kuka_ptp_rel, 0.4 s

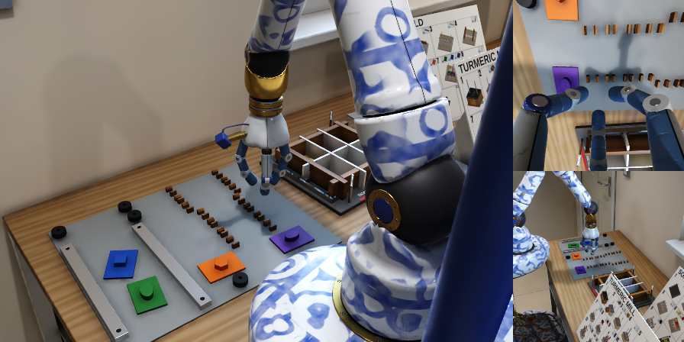R joints 13 27 -11 121 10 34 12, 418 -141 111, -1 2 -100, 74 -67 -2, 29, tips 0 -23 147, 19 11 146, -19 11 146. Torso joints 507. Base. Camera -131 470 662, 57 -62 -54, -73 -68 1

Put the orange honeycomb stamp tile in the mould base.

PTP_REL {A1 -9.08, A2 -0.51, A3 5.21, A4 8.76, A5 -3.44, A6 -9.23, A7 -1.20}
GRIP(29.6)
